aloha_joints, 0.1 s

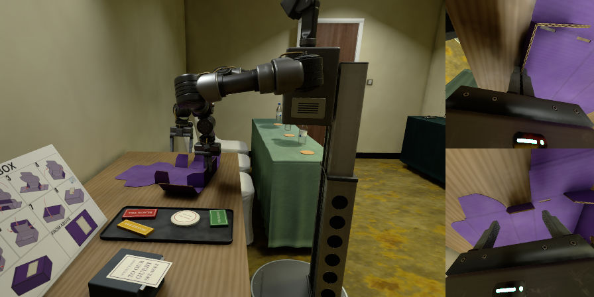R joints 88 7 -115 58 -59 16 55, 633 -108 914, 1 15 -99, -100 0 -1, 89. L joints 82 11 -108 101 -66 -10 88, 443 55 883, -2 -10 -99, 100 0 -2, 3. Torso joints 818. Base. Camera 146 1204 1299, 19 -95 -26, -98 -20 1
[1.430, 0.199, -1.883, 1.760, -1.156, -0.178, 1.534, 0.02, 1.540, 0.130, -2.015, 1.019, -1.035, 0.287, 0.964, 0.81, 0.818, 0.000, 0.000, 0.000]

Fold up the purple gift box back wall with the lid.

[1.424, 0.200, -1.884, 1.753, -1.153, -0.173, 1.532, 0.00, 1.491, 0.098, -2.036, 0.946, -1.014, 0.292, 0.945, 0.81, 0.818, 0.000, 0.000, 0.000]
